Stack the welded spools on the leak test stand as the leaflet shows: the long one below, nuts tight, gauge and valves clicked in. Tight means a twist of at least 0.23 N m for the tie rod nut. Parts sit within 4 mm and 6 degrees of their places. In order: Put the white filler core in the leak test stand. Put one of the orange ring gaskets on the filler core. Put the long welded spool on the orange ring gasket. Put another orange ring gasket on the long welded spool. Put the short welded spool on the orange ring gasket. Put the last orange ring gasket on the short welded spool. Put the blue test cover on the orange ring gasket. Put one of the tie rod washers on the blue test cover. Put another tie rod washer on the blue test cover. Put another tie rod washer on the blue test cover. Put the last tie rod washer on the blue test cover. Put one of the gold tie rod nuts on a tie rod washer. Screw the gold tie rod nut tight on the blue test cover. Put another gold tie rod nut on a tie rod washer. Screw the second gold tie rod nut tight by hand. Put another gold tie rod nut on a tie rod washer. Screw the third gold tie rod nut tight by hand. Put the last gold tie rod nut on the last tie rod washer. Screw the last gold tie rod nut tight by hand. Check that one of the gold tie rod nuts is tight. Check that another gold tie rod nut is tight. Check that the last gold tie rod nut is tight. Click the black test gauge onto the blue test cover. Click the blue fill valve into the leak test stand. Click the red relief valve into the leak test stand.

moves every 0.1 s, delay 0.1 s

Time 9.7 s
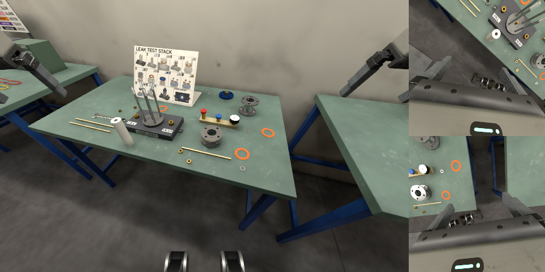C546 R597543322505596527598500481110e627519250 L401543320494596527598500521110e374514244 E500546

B500500574
B500500577
B500500579
R500500501 B500500580
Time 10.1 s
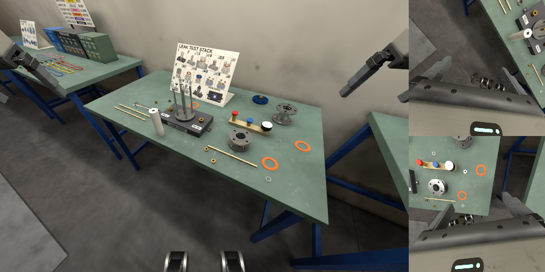C546 R597543322505596527598500482110e628519246 L401543320495596527598500521110e375514248 E500546

B500500580
R500500500 B500500579
B500500577
B500500574
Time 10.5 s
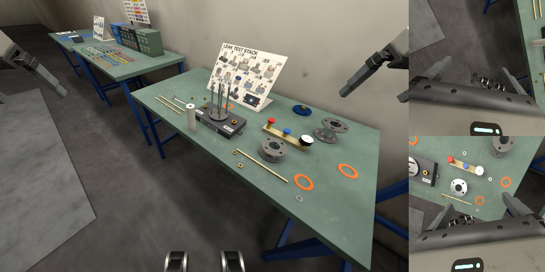C546 R597543322505596527598500481110e627519250 L402543320495596527598500521110e374514244 E500546

B500500570
B500500565
B500500559
B500500553
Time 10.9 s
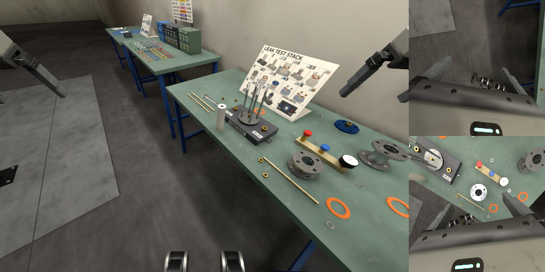C546 R597543322505596527598500481110e628519247 L402543320495596527598500521110e374514247 E500546

R501500499 B500500546
B500500539
B500500531
L501500501 B500500522
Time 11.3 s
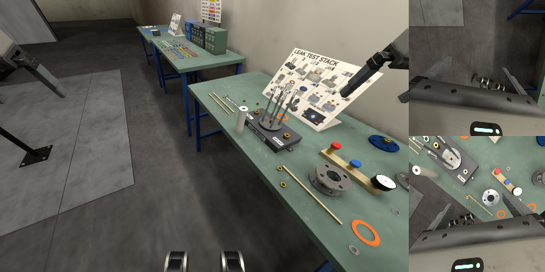C546 R598543322505596527598500481110e628519248 L402543320495596527598500521110e374514246 E500546

B500500513
R501500499500501500500 L501500501 B501500505
B508500500
B520500499
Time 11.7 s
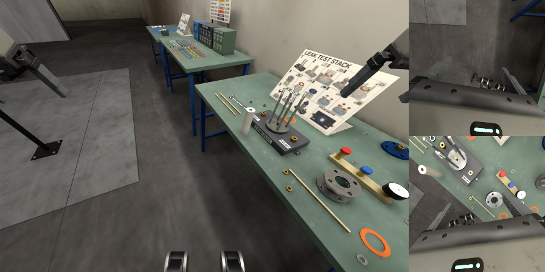C546 R598543322505596527598500481110e627519249 L402543320494596527598500521110e374514245 E500546

B533500500
B544500500
L500501501 B552500500
B558500500
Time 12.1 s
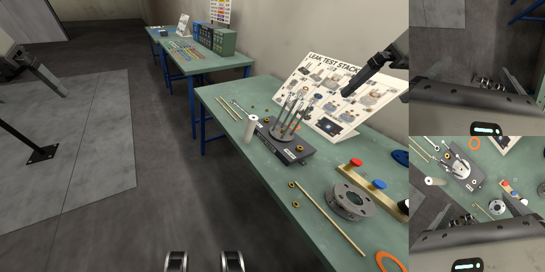C546 R598542322505596527598500481110e627519250 L402543320494596527598500521110e374514245 E500546

B561500500
B562500500
B559500500
B553500499
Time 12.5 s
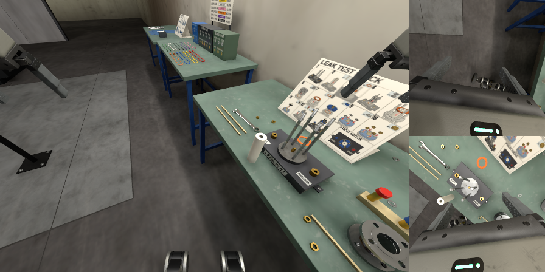C546 R598543322505596527598500481110e627519246 L402543320494596527598500521110e374514241 E500546

B545500499
B535500500
B523500500
B510500500
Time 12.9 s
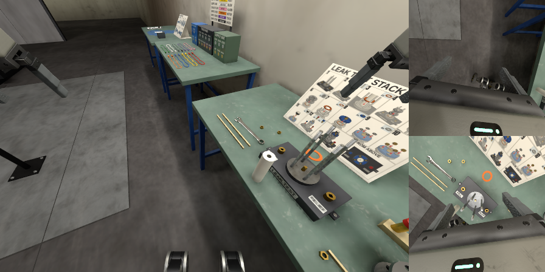C547 R598543322505596527598500481110e627519248 L402543320494596526598500521110e374513243 E500546

B501500496
B499500488
B499500477
R501501501 L501500502 B500500467
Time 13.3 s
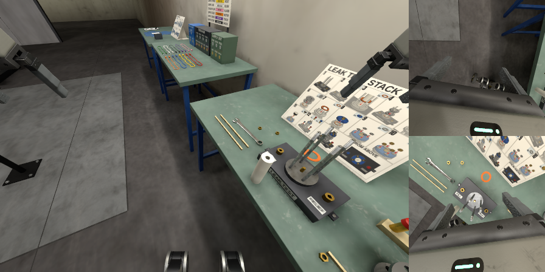C546 R598542322505596527598500481110e627519251 L402543320494596527598500521110e374514244 E500546

B501500457
R501500499 B501500449
B501500442
L501500500500501500500 B500500435
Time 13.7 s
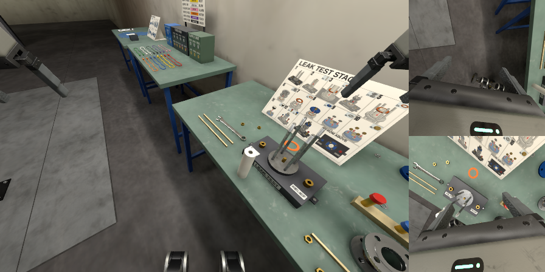C546 R598543321505596527598500481110e627519252 L402543320494596527598500521110e373513242 E500546

B500500430
B500500426
B500500423
B500500422
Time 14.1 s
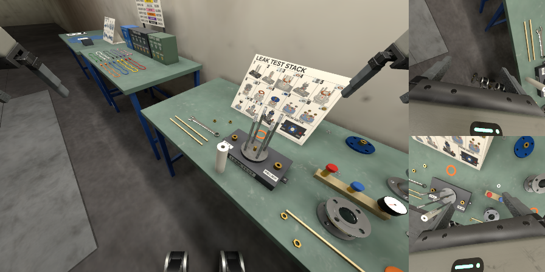C546 R598543321505596527598500481110e628519249 L402543320495596527598500520110e374513245 E500546

R501500499 L500500500 B500500422
B500500424
B500500427
B500500432
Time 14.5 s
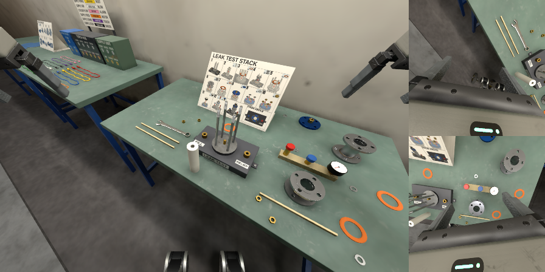C546 R598543321505596527598500481110e627519252 L402543320495596527598500520110e373513241 E500546

B500500438
R499500500 B500500444
B500500452
R499500501 B500500461
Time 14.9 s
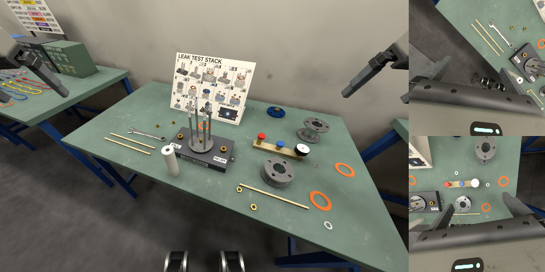C546 R598543321505596527598500481110e627519251 L402543320495596527598500520110e374513243 E500546

L499500499 B500500471
B500500480
B500500490
R499500501 L499500500
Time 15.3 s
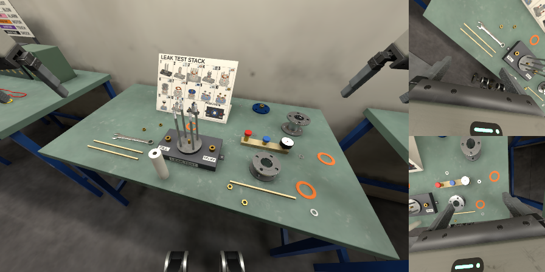C546 R598543321505596527598500481110e627519250 L402543320495596527598500520110e374513244 E500546

hold
L499500500500499500500
hold
hold
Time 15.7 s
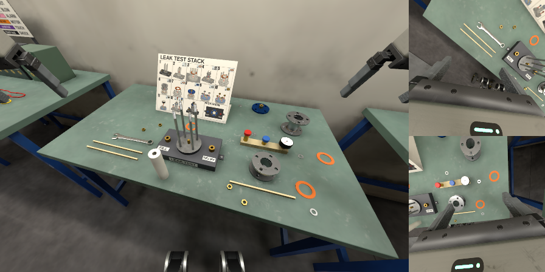C546 R598543322505596527598500481110e627519249 L402543320494596527598500521110e374514245 E500546

hold
L509501499499500500460
L520503497498500500460e502497507
L535508495497499499466
L548514494495499499500
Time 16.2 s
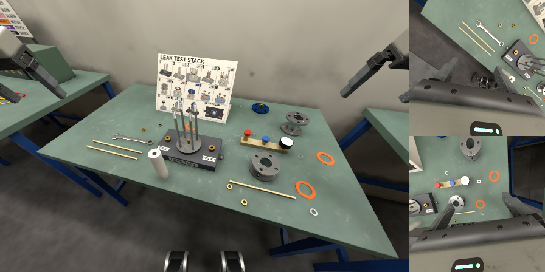C546 R598543322505596527598500481110e627519250 L408544319494597525598500521070e375512248 E500546

L555519493494499499500
L556523493493499498500
L555528492493499498500e521481531
L553532492493499498500e524483532
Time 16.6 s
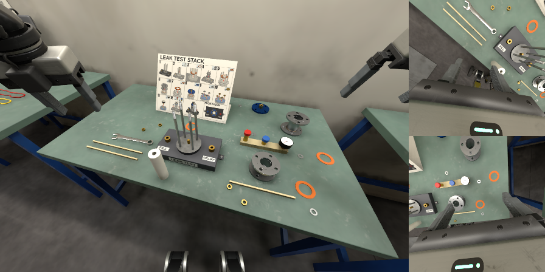C546 R598543322505596527598500481110e627519250 L432553317496599515597501523064e383503261 E500546

L550536493493499497500e525490534
L546539494493499497500
L539542494494499498500
L531542495495499498500
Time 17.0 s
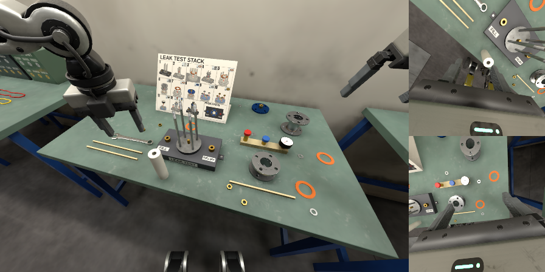C546 R598543322505596527598500481110e627519250 L451567314498600506597501524064e392500273 E500546

L520532497496499498500
L510521499
L504510500
hold
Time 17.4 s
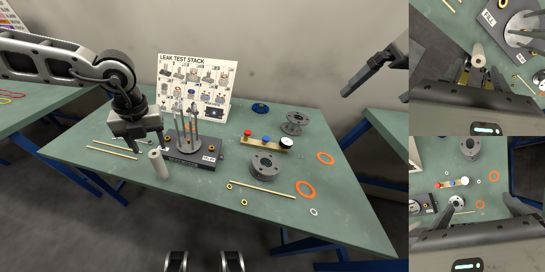C546 R598543322505596527598500481110e627519249 L461581312500600500597500526064e399504283 E500546

hold
hold
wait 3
L501507501
L501515502
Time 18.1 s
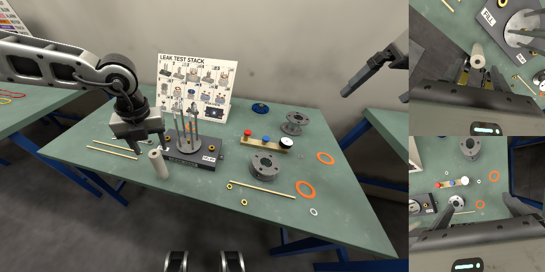C546 R598543322505596527598500481110e627519249 L461582312500600500597500526064e399504283 E500546

L500521501499500500500e503506506
L500522501e503506506
L500517500
L500510500
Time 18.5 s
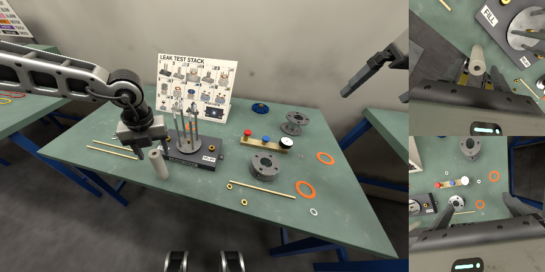C546 R598543322505596527598500481110e627519249 L461590313500600499597500525064e400507286 E500546

L500504500
hold
hold
L500500500500500500469
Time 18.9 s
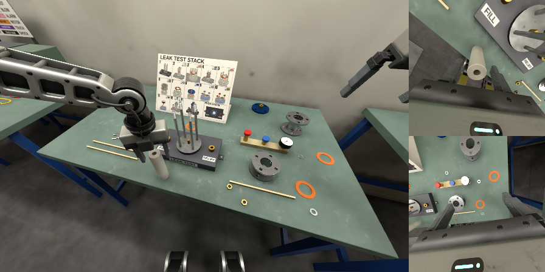C546 R598543322505596527598500481110e627519249 L461593313500600499597500526064e401508287 E500546

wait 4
L500500500500500500494
hold
hold
L500495500
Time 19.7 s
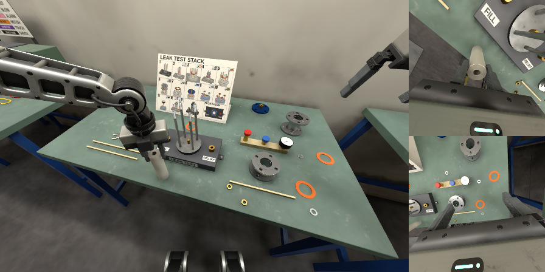C546 R598543322505596527598500481110e627519249 L461593313500600499597500526038e401508287 E500546

L501488500
L504474500500502500500
L507460500500504500500
L510447501500507500500
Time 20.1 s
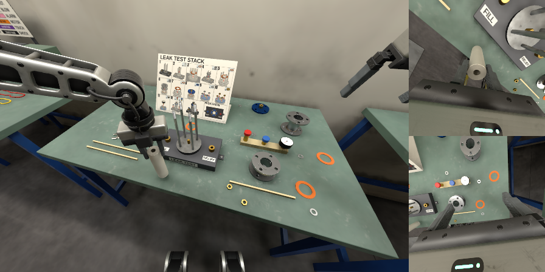C546 R598543322505596527598500481110e628519249 L462587313500600499597500524038e401506285 E500546

L513440501500509500500e507475491
L515438503500511500500e511474493
L515438506500511500500e514477495
L515439509500511500500
